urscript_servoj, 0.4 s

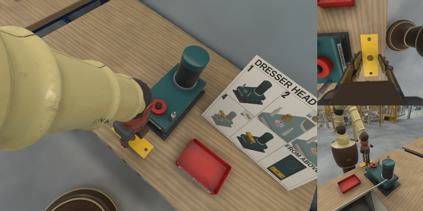R joints -17 13 33 101 0 33 94, 511 143 931, 0 0 -100, -98 -22 0, 51. Torso joints 261. Camera 424 10 1514, 36 27 -89, 79 -60 13
servoj([-0.2889, 0.2263, 0.5758, 1.7697, -0.0019, 0.5674, 1.6383])
rq_move(156)
set_torso([0.261])

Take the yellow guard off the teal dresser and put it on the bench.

servoj([-0.2902, 0.2792, 0.6207, 1.7593, -0.0016, 0.4752, 1.6395])
rq_move(175)
